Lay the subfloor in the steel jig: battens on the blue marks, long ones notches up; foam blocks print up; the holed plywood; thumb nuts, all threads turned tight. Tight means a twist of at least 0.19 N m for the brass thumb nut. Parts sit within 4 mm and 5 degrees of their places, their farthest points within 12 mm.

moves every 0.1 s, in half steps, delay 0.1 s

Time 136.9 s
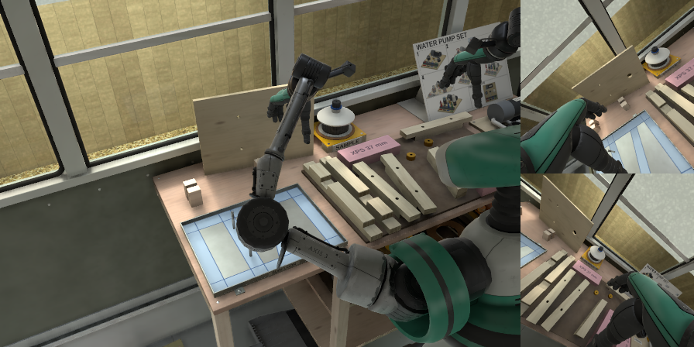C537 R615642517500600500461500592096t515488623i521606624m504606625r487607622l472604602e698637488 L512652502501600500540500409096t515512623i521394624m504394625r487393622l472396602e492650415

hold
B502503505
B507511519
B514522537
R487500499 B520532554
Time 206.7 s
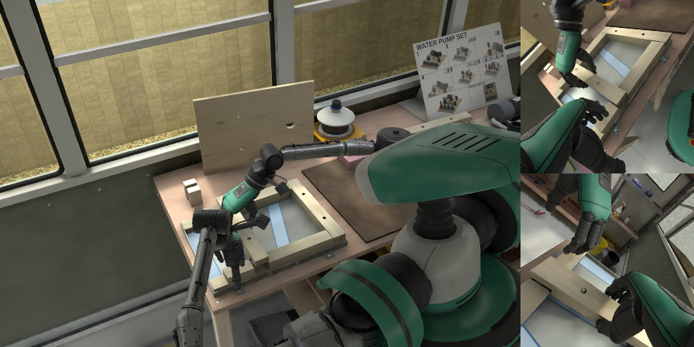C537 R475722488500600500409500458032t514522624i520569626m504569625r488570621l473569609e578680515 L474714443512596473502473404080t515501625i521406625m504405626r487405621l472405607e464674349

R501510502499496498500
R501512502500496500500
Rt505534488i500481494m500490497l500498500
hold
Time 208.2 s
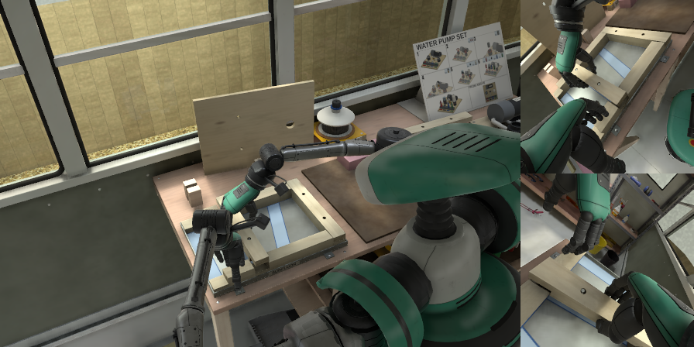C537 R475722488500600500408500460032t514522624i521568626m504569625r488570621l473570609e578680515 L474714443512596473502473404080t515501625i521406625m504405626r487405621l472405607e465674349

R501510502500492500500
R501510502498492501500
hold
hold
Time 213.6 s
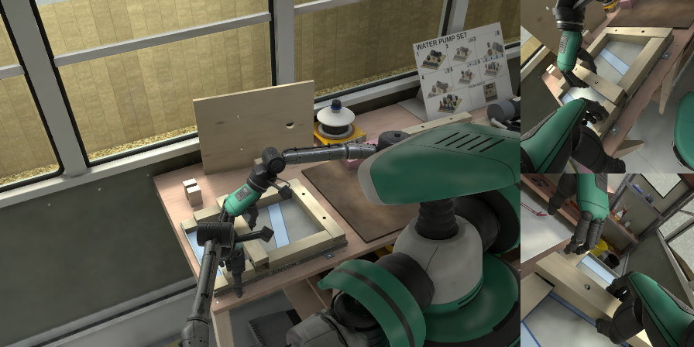C537 R475725488497600499410497456032t515522624i522569626m504569625r488570621l473570609e578682515 L474718441510597479504478402080t515501625i521406626m503404625r487405621l472405607e467675345

R501510502 L502502491m503501504
R501504502t503530491i499483495m500492498l500498500 L502496493
R501504502t501511498i499494499m500497499r500499500l500499500 L503498495m503504502
R501504502t500499500i500501500m500501500r500501500l500501500 Lm502505501
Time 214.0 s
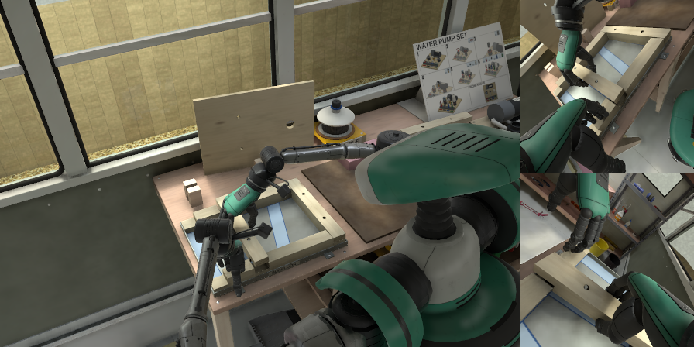C537 R475724488498600499410497456033t515521624i521569626m504569625r488570621l473570609e578682515 L475717440511596475503475403080t515501625i521406626m506404628r487405621l472405607e466675346

Rt500499500r500502500l500502500 Lm500504500
Rt500499500i500502500m500502500r500502500l500503500 Lm500503499
Rt500499500i500502500m500502500r500503500l500503500 Lm499503499
Rt500495500i500506500m500506500r500506500l500507500 Lm499502499
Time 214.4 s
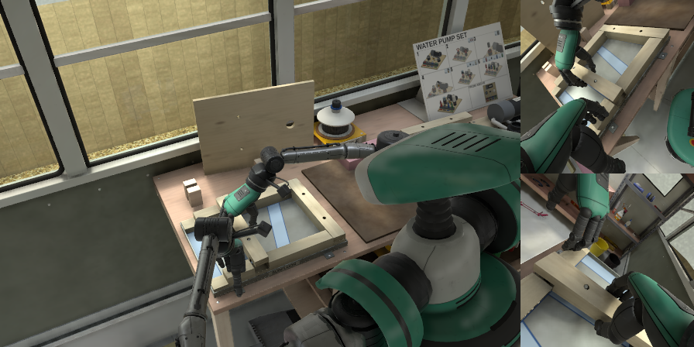C537 R475725488498600499410497456037t515519624i522572626m504572625r487572621l473572609e579682515 L475717440512596474502473404079t515501625i521406626m506407627r487405621l472405607e466675346

Ri500507500m500507500l500508500 Lm499501499
Rt500497500i500505499m500504500 Lm499500499
Ri499501499 Lm499499499
R500498500t500501500r500501500 Lm499498499
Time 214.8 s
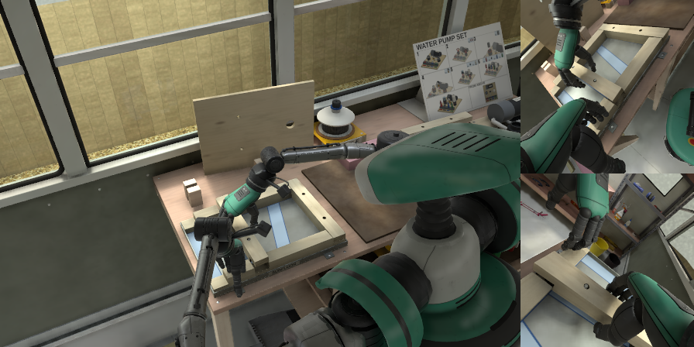C537 R475725488498600499410497456047t515515624i521578625m504577625r487577621l473580609e579682515 L475717440512596473502473404079t515501625i521406626m504408626r487405621l472405607e466675347

R500482500
R500464500e499478502
R501454498 Lm500499500
R504460499t500497500i500503500m500503500r500503500l500503500
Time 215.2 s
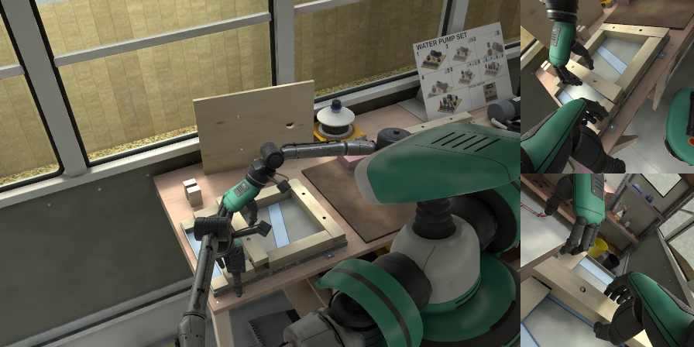C537 R475718488498600499410497456046t515516624i521577625m504577625r487578621l473580609e578679516 L475717440512596473502473404079t515501625i521406626m504406625r487405621l472405607e466675347

R508472500t500491500i500509500m500509500r500509500l500508500
R517486501499502498500t500486500i500514500m500514500r500514500l499513498
R529492500501504498500
R537492500i500506500
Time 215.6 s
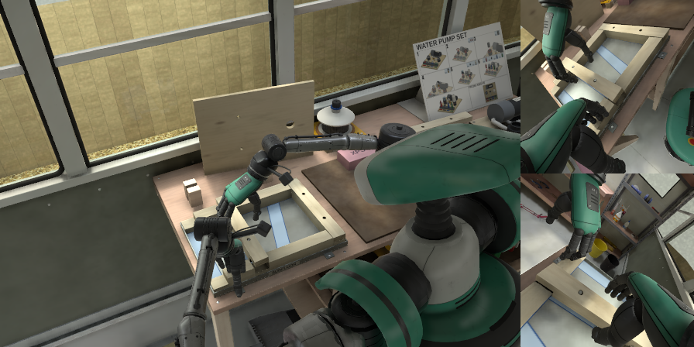C537 R478715488498600499410498457071t515504624i521590625m504590625r487590621l472592608e581677517 L475717440512596473502473404080t515501625i521406626m504406625r487405621l472405607e466675347

R542490500501502498500l500501500
R542490500501504498500
R534492501
R525494499499502498500
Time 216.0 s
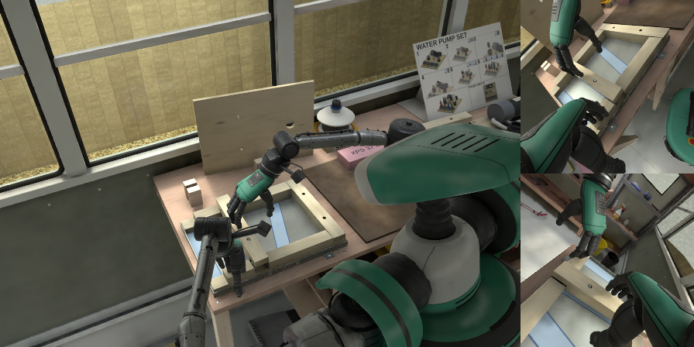C537 R487713488499600501409499460075t515502624i521592625m504591625r487592621l472593608e588676520 L475717440512596473502473404080t515501625i521406626m504406625r487405621l472405607e466675347

R513496501
hold
hold
hold
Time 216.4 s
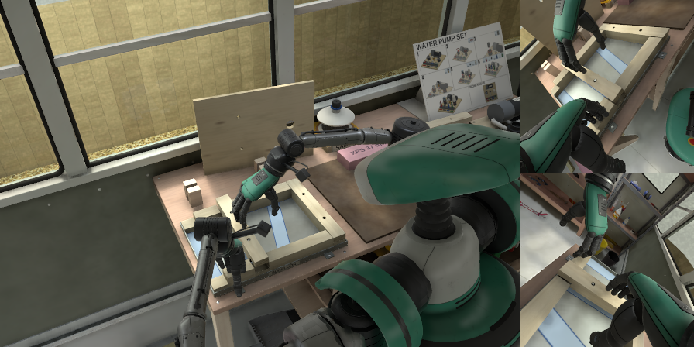C537 R488712488500600500408500460075t515502624i521592625m504591625r487592621l472593608e589676520 L475717440512596473502473404080t515501625i521406626m504406625r487405621l472405607e466675347

R502508499 L499502504
R502514499 L496504509
R501520502 L498512507
R500518500 L502520499
R500512500 L504526493
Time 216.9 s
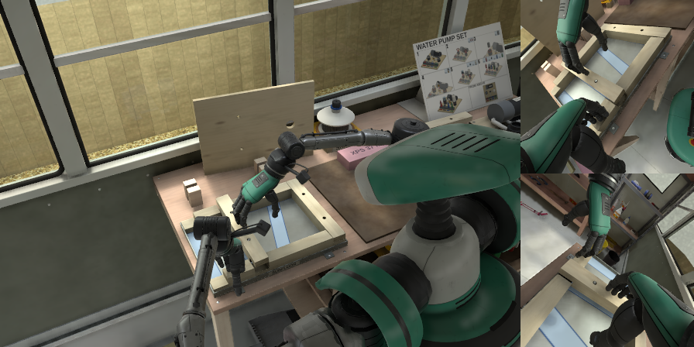C537 R488715489500600500408500460075t515502624i521592625m504591625r487592621l472593608e589678521 L474718442512596474503473404078t515501625i521406626m504409624r487405621l472405607e465676347

R500506500 L505530488m500496502
R498514501e500498500 L503530489i500499500m500495502
R498526501 Lm500494502
R498534501m500500501 Lm500493502
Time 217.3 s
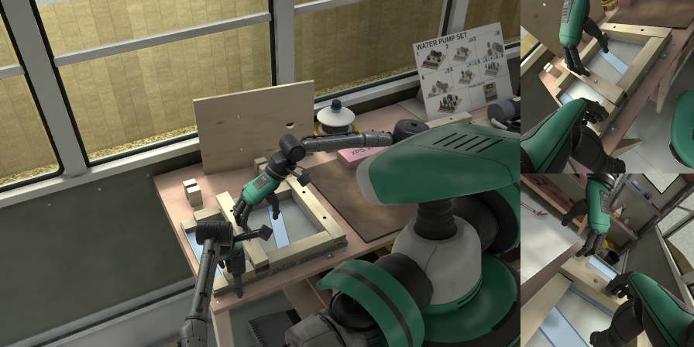C537 R488717488498600500408499460075t515502624i521592625m503592624r487592621l472593608e590677521 L475719441511597478503477403078t515501625i521406626m504409624r487405621l472405607e467676345

R500540500
R500546500m501501502 Li501499499m501493502
R499554498m502501502 Lm501492502
R500560500i501500501m502501503
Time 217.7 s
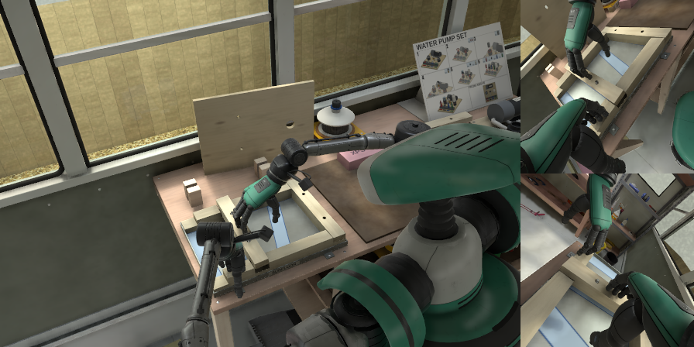C537 R488719488495600500408495460075t515502624i521592625m503592624r487592621l472593608e591680521 L475719441510597478504478403079t515501625i520405625m503407624r487405621l472405607e467676345

R500554500 Lm501492503
R502550501m502502504 Li501501501
R500546500 Lm502492504
Rm502502503 Li501501501
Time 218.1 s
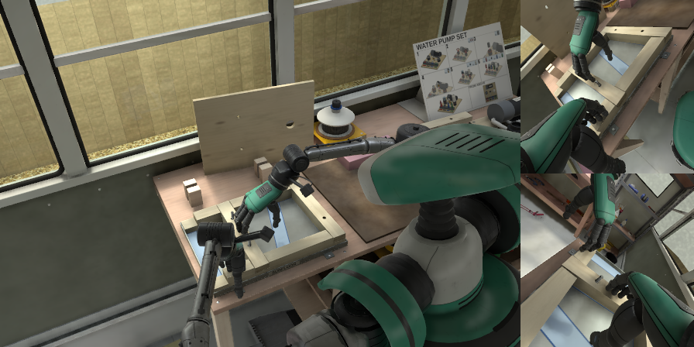C537 R488723488494600499408494460075t515502624i521592626m504591625r487592621l472593608e592682521 L475719441510597479504478403080t515501625i521405625m503407624r487405621l472405607e467676345

L500530494m502491504
hold
R499550496 L503540489i499501500
R500572494 L507558479i499500500m502490503
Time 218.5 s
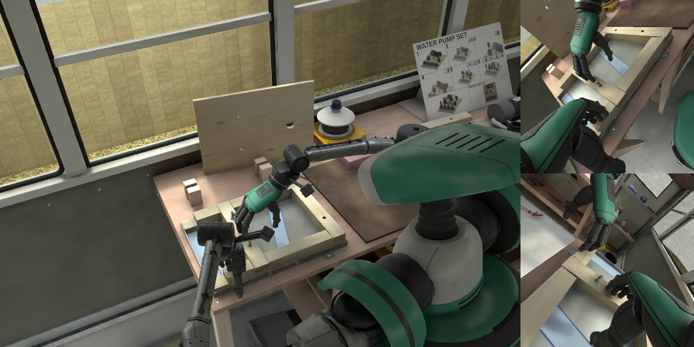C537 R488723488494600499408494460075t515502624i521592626m504591625r487592621l472593608e592682521 L475719441509597479504478402079t515501625i522406626m503408625r487405621l472405607e467676344

R502584493m501504503 L509566474m503489503
R490506503499500498500t500501500i499499500m501503503r500499500 L489504505499500498500
R487504506499500496500 L486504508497500497500m504490504
Rm502502503 Lm504491502
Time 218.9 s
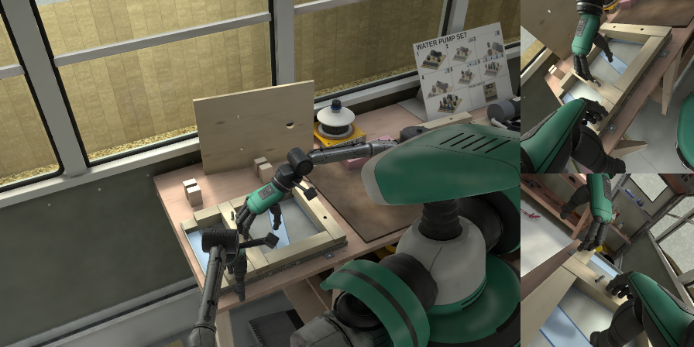C537 R488723488488599497409488461075t515502624i521591626m504593627r487592621l472593608e594684522 L475719441507598484505483402083t515501625i521405626m505401627r487405621l472405607e468676342

Rm500499499 Lm499501500
Ri501500500m499501499 Lm499503499
Rm499500499 Lm498505499
Rm499498499 Lm498507499
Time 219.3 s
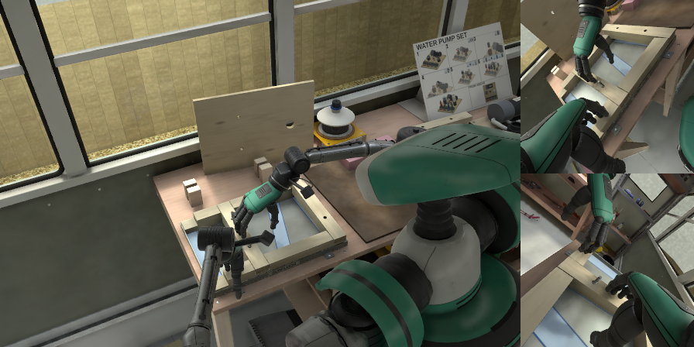C537 R487723488490599498409490461074t515502624i521590626m504593626r487591621l472593608e593684521 L474719441508598483505482402083t515501625i521405626m506399626r487405621l472405607e468676342

Lm498508500
R500504500t500499500i500501500m499499500r500501500 L501506496m498508500
R500490500501500498500 L501492496m499507500
R501476502 L499482498
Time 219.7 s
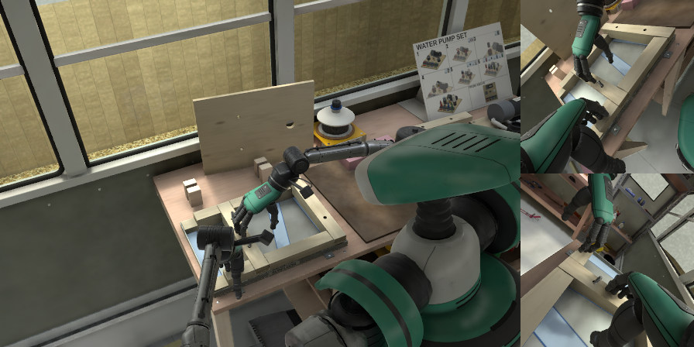C537 R487723488491600498409491461075t515502624i521591626m504592625r487592621l472593608e592683521 L474719441509598481504481402079t515501625i521405626m503407625r487405621l472405607e468676343

R500464500e498476501 L500482500m500501500
R504464501 Lm501498501
R518474505
R537486514499500498500 L500502500m500498500
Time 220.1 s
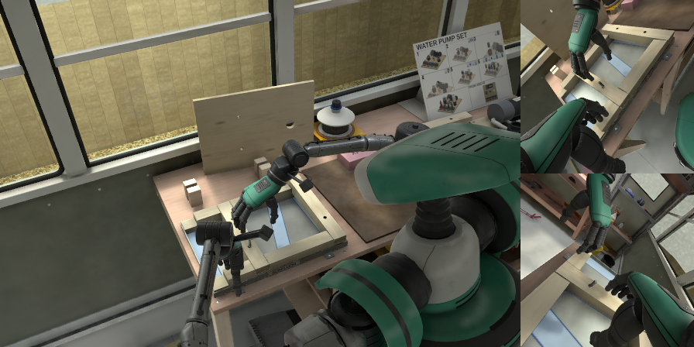C537 R488716488492600499408492461075t515502624i521591626m504592625r487592621l472593608e593679522 L474716441509598480504480402079t515501625i521405626m504407626r487405621l472405607e468675343

R566492527
R591494534501500496500
R615498538502498493500
R628500538502498491500e618494505
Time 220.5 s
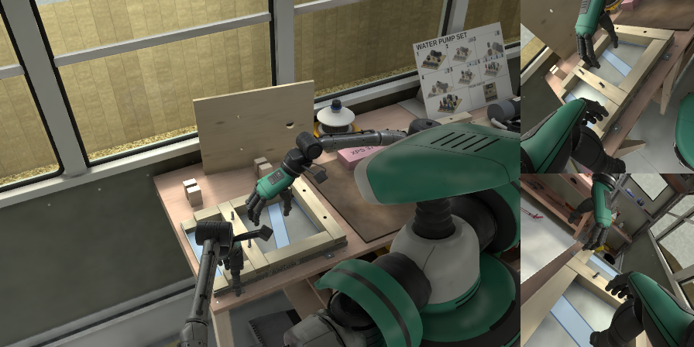C537 R501715494493600499408494461075t515502624i521591626m504592625r487592621l472593608e609680525 L474717441509598480504480402080t515501625i521405626m504406625r487405621l472405607e467675343

R634502538502498491500e628492496
R632504539502500491500e625492485
R623508535502500491500e616494477
R609508531500498492500
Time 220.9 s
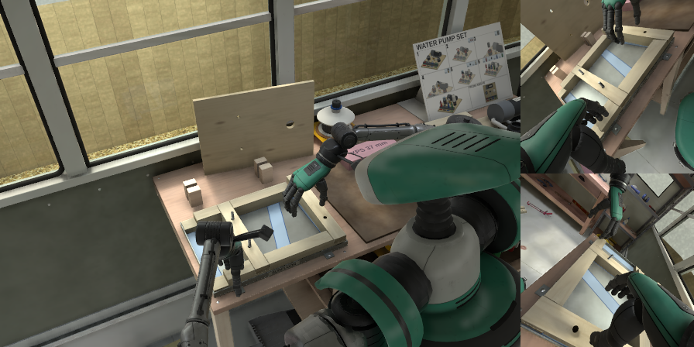C537 R531715502499600501408499460075t515502624i521591626m504592625r487592621l472593608e634678522 L474717441509598480504480402080t515501625i521405626m504406625r487405621l472405607e467675343

R579510523500498492500
R548508515
R521506507
R507504502
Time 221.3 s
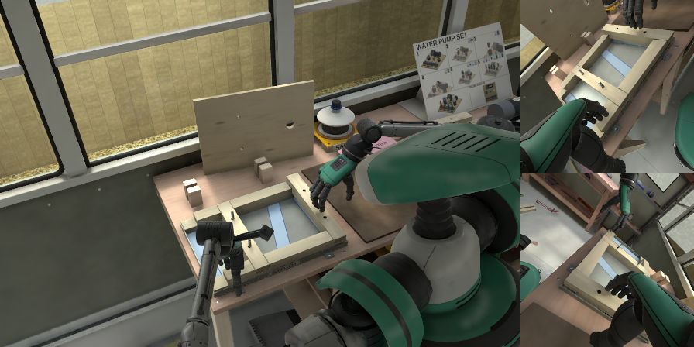C537 R542717505502600501409502459075t515502624i521591626m504592625r487592621l472593608e644678519 L474717441509598480504480402080t515501625i521405626m504406625r487405621l472405607e467675343

hold
hold
L500502500
R501504504 L501506502493502498500
R500508508499500502500 L501514502488502493500
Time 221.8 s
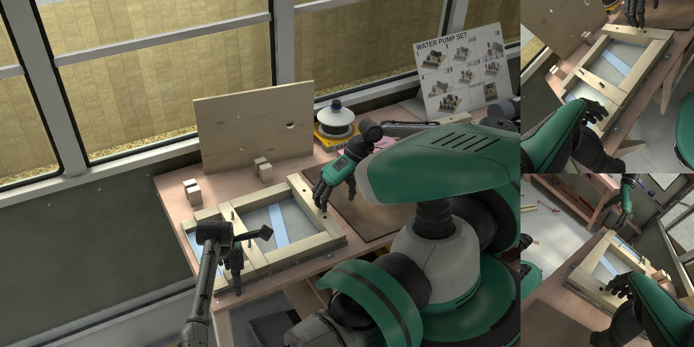C537 R542717505503600501409503459075t515502624i521591626m504592625r487592621l472593608e644678519 L474717441509598480504480402080t515501625i521405626m504406625r487405621l472405607e467675344

R499510513499500504500 L502522499488502493500
R499510513499500504500 L503526495
L504530486
R499504502 L507536481m501497502
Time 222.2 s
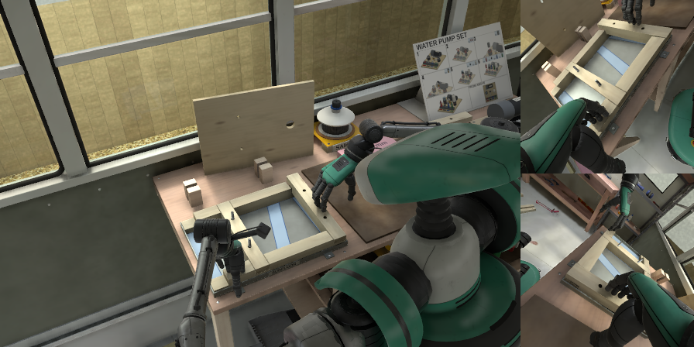C537 R543719508500600500409500459075t515502624i521591626m504592625r487592621l472593608e646678518 L474719441511597476503476403079t515501625i521405625m503407624r487405621l472405607e466676345

R498508501 L506536484
R496518501 Li501502500
R498524501 L503534489486502496500
R500532500 Lm502498503
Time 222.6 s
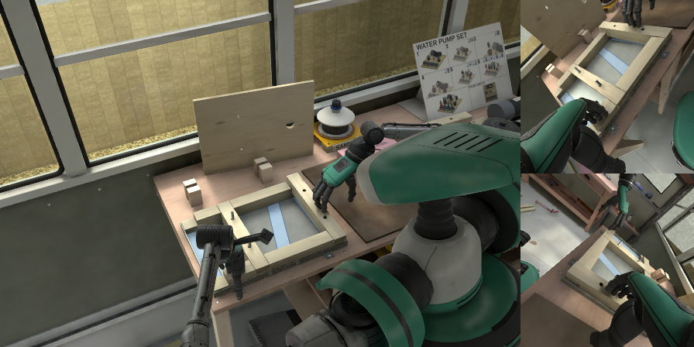C537 R542720507499600501409499459074t515502624i521591626m504591624r487592621l472593608e646679518 L474720441510597480503479402081t515501625i521404625m503406623r487405621l472405607e467676343

R501538502 Li501503501m502498504
R502542501m501502503 Li501504501
R502542501 Li501505501
R495502504499500498500t500501500i500499500m501501503r500499500 L495504504499500498500m502500505
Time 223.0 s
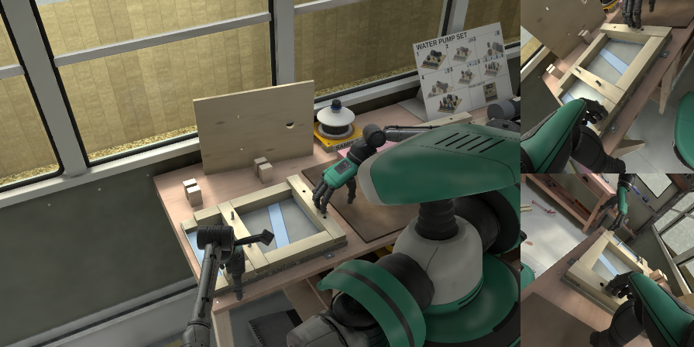C537 R543722508495600500409495459075t515502624i521592625m503591624r487592621l472593608e648679517 L474719440509598480503480402081t515501625i521404625m503405623r487405621l472405607e467676343

R492500502
Rm502501502 Li500501500m502499504
Rm501501501 L499508498i499498500
Lm500496501
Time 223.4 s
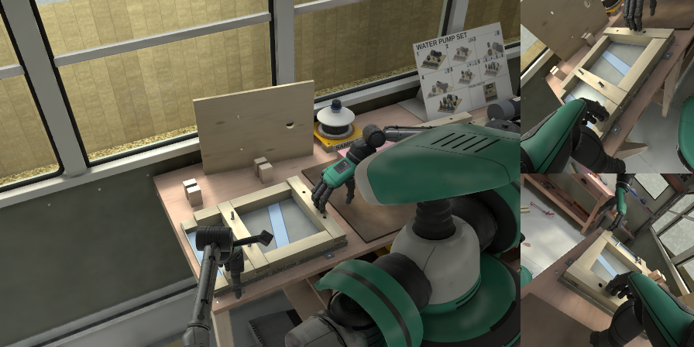C537 R542721508494600500409495459073t515502624i521591625m505590626r487591621l472593608e648680517 L474719441509598483504482402078t515501625i522408626m505408628r487405621l472405607e468676342

Rm500502500r500501500 Lm500495500
R500498500t500499500i500501500m500502500 L499504498493500498500m500495499
R499486498m500503500 L499494498491500498500m499495499
R503484489501500496500 L500492500486502496500m499495499
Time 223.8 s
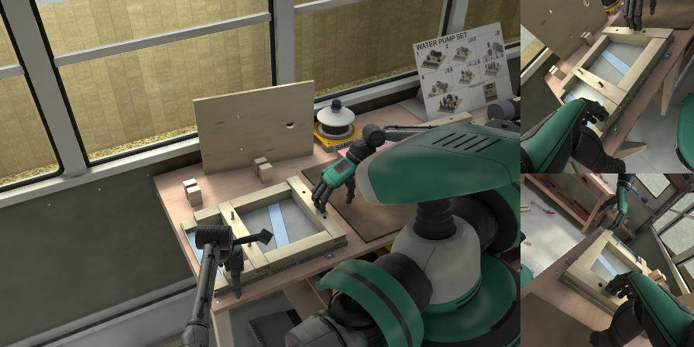C537 R542721508496600500409496460075t515502624i521592625m505593626r487592621l472593608e648679517 L474718441510597480504479402080t515501625i521406626m505405627r487405621l472405607e467676344

R510488476500498492500m500500499 L502496501482502495500m499498499
R513502473499498490500 L502506499484500494500m500502499
R508512483 L502512499m500503499
R504520491501500496500 L501520496
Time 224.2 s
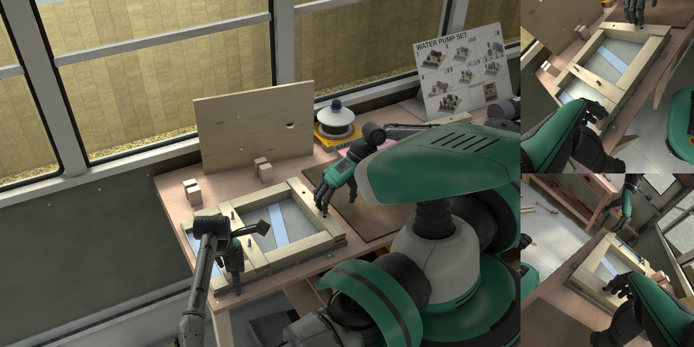C537 R544720504500600500409500459075t515502624i521592625m505592625r487592621l472593608e647679518 L474718441512595472502471404081t515501625i521406626m504403625r487405621l472405607e465676348

R501522496 L504526491m500503500
R501524498m499499500 L504532486m500503501
R501530498 L506538484
R501546498m500500502 L508552477491502496500
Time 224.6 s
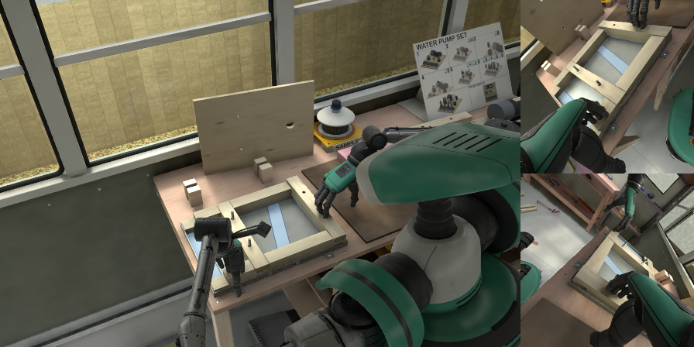C537 R544722503498600501409499459075t515502624i521592625m504592624r487592621l472593608e648679517 L474719441511596476503475403081t515501625i520405625m503404623r487405621l472405607e466676346

R501562496 L511568468m501504503
R503568497 L511574468i502501500m501505504
R491502505499500498500t500502500i501499501m501498503r500499500l500499500 L492504507498500499500m502508505
Ri502498501 Li503505501m503510506
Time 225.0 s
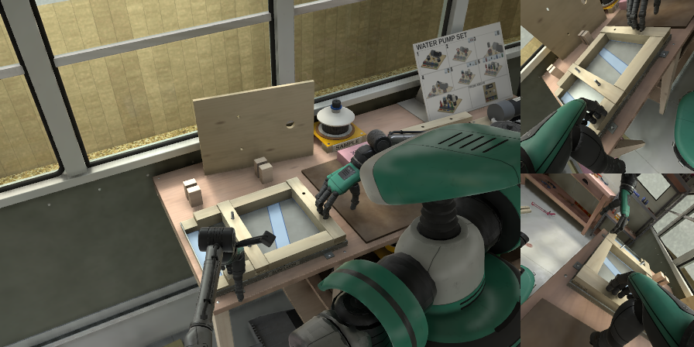C537 R544724503493600500409493460076t515502624i520593624m503593624r487592621l472593608e650680516 L475720439508598482504482402085t515501625i519402624m502400622r487405621l472405607e469676341

Ri501497501 Lm503510505
Ri500499500m500499500l500499500 Li500501500m500501500
Rl500501500 Lm499498499
R502494499t500498500i500502500m500502499r500501500l500502500 L501502496i499499500
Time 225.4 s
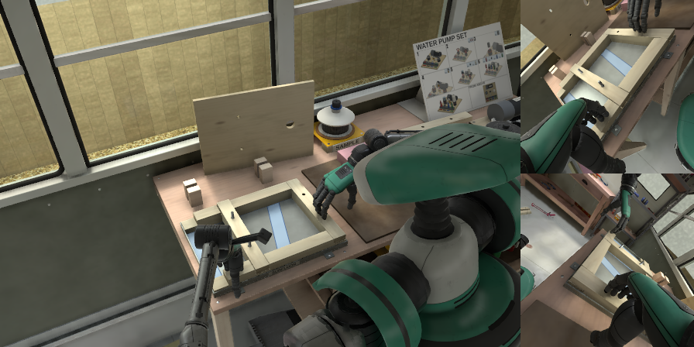C537 R543723503495600500409495459072t515503624i521590626m504590626r487591621l472592608e649680516 L474719441509598481504480402078t515501625i522407625m504407627r487405621l472405607e467676343

R498478501 L499486498
R498464501 L499470498
R500456500 L499458498m500499500
R506464507t500506500i500496500m500495500r500494500l500496501 L493460498
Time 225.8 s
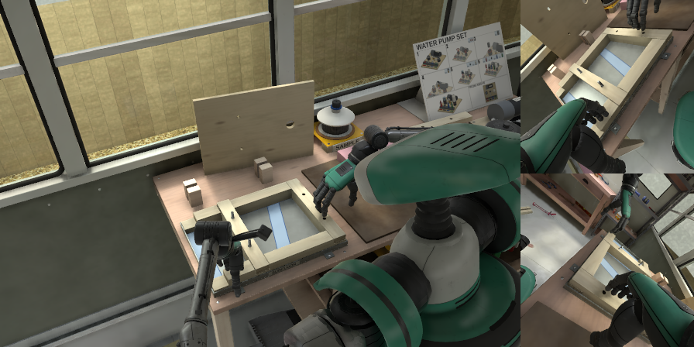C537 R543718503495600500409496459075t515502624i521592626m504592625r487592621l473593608e648679517 L474715441510597478503478402079t515501625i521406625m504407626r487405621l472405607e467675344

R515480523t500512500i500491500m500490500r500489500l500490501 L476468495500498500500
R530494547t500513500i500489500m500488500r500488500 L449474488502496501500
R547500576t500505500i500490500m500495500r500495500l499498499 L419466478505494503500
R561498597t500503500i500496500m500495500r500496500l499498499 L396456470507490504500
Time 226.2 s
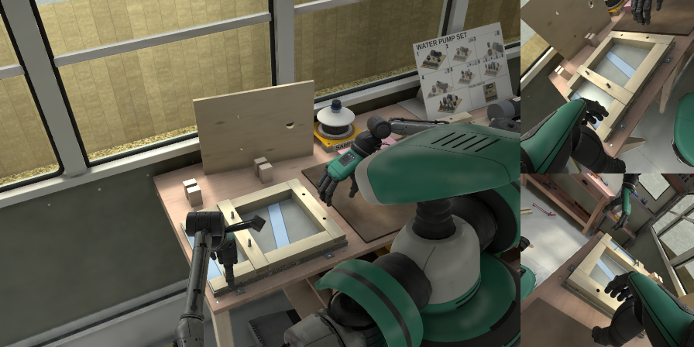C537 R547714510496600500409496459054t515513624i521582626m504582625r487581621l473583609e653678514 L467708439510597480505479402080t515501625i521406625m504406626r487405621l472405607e468675343

R571498609501500498500m500499500l500498500 L383446463510488505500
R575498616t501511499i500496499m500496499 L381442457510488505500
R576498618t500501500i500499500m500499500 L386434452510486507500
R578500619e507492496 L396432443510486507500
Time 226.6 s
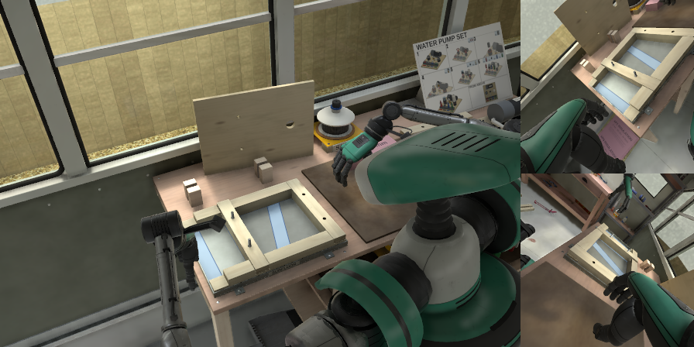C537 R561713532496600500409497459045t515518624i521578625m504578625r487579621l473581609e658677511 L444697431508599487513486402080t515501625i521406625m504406626r487405621l472405607e470673340

R580500616 L411426436511484509500
R583498615501502498500t500498500 L432430438509486510500
R585500613501506498500 L454446449507488508500
R585500613501516498500 L472464467506492505500
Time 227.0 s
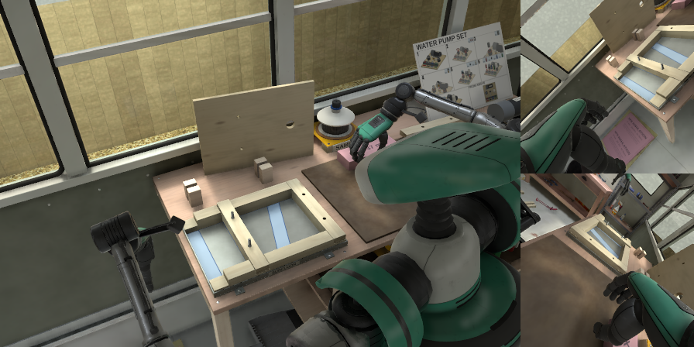C537 R577713555497600500408497460048t515515624i521579626m504579625r487579621l473581609e657676511 L427683419503600495524494403080t515501625i521406625m504406626r487405621l472405607e472672337

R586500610501530498500 L487484485
R589498605501546496500 L497496497
R592498601501558496500 L500500500
R592498596499566496500
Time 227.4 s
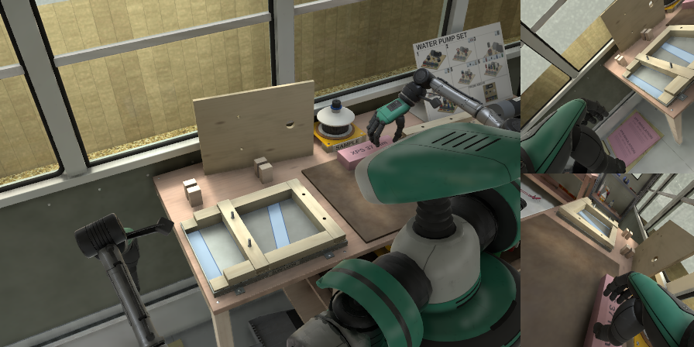C537 R597713579499600500401499488049t515515624i521579626m504579625r487579621l473581609e656676512 L425680416502600497527497404080t515501625i521406625m504406626r487405621l472405607e472671336

R593498590499570498500
R592498582499572498500
R593496575499574498500
R590496568499572498500
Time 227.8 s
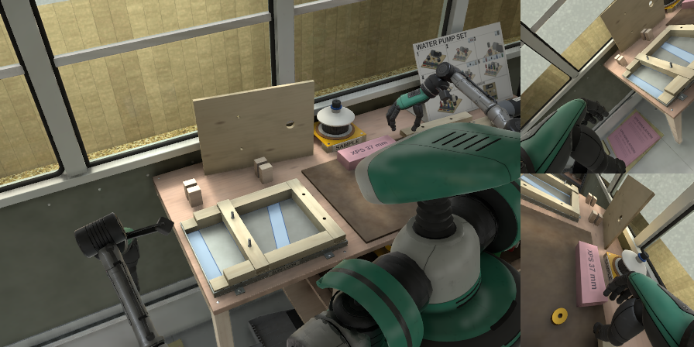C537 R613712594500600500404500529049t515515624i521579626m504579625r487579621l473581609e658676511 L425680416502600497527496404080t515501625i521406625m504406626r487405621l472405607e472671336

R589498562499572498500
R589498557499572496500
R588498554499570498500
R580500546499566498500
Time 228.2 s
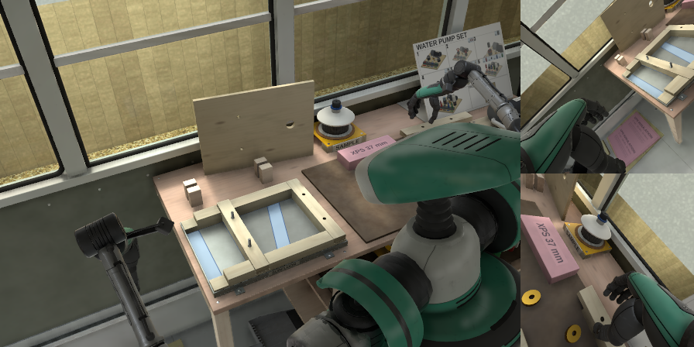C537 R634712607501600499434502575049t515515624i521579626m504579625r487579621l473581609e659675510 L425680416502600497527496404080t515501625i521406625m504406626r487405621l472405607e472671336

R567506537499556498500
R548512528499542498500
R526514517502526499500
R511514509502512499500
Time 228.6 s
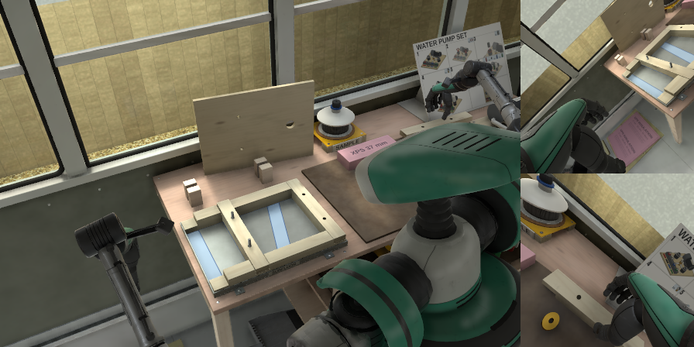C537 R644713613501600498458502591049t515515624i521579626m504579625r487579621l473581609e659675511 L425680416502600497527496404080t515501625i521406625m504406626r487405621l472405607e472671336

hold
hold
R500498500
hold
